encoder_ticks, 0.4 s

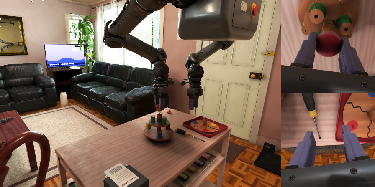R joints 46 60 -100 126 -59 -44 -41, 202 -249 978, -1 0 -100, 11 -99 0, 47. L joints 69 -2 -110 89 -70 -21 -107, 310 -61 995, 0 0 -100, -95 31 0, 40. Torso joints 747. Base. Camera -292 664 1330, 70 -67 -27, -69 -72 1
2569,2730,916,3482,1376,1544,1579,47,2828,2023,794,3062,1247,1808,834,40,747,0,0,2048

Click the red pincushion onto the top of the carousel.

2569,2729,916,3482,1376,1544,1579,47,2814,2019,777,3043,1266,1794,821,31,747,0,0,2048
